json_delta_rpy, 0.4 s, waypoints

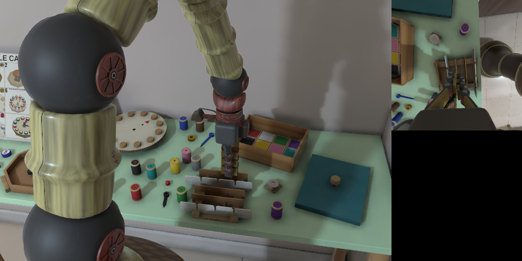R 532 -73 111, -1 0 -100, -100 -5 1, 0. Base. Camera -217 -280 843, 74 29 -61, 33 -94 -5

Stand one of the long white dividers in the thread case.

{"arm": {"position": {"x": -69.1, "y": 18.9, "z": -25.0}, "rotation": {"roll": -0.3, "pitch": -0.3, "yaw": 4.0}, "grip": 0.14}}
